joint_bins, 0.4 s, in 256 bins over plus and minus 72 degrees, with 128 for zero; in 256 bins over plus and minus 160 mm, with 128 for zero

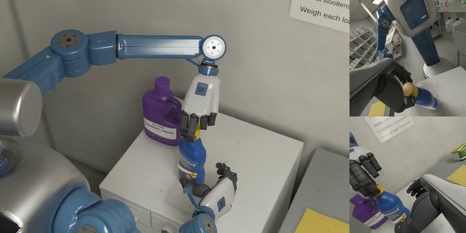R joints -33 52 3 143 -1 -36 122, 548 -281 1045, 57 71 -41, 78 -63 0, 108, tips 21 2 177, 30 131 178, 5 131 178, -17 131 172, -39 132 153. L joints 93 -6 -93 56 132 -100 -102, 635 -198 1140, -4 3 -100, 98 21 -3, 40, tips 20 -32 177, 34 -92 178, 9 -95 177, -14 -61 79, -31 -59 72. Torso joints 471. Camera -392 -708 2354, 61 34 -71, 47 -88 -2

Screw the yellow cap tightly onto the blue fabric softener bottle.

128 128 128 128 128 128 128 203 128 128 128 128 128 128 128 128 128 128 128 128 128 128 128 127 129 129 125 128 130 132 47 128 128 128 128 128 128 128 128 128 128 128 128 128 128 128 128
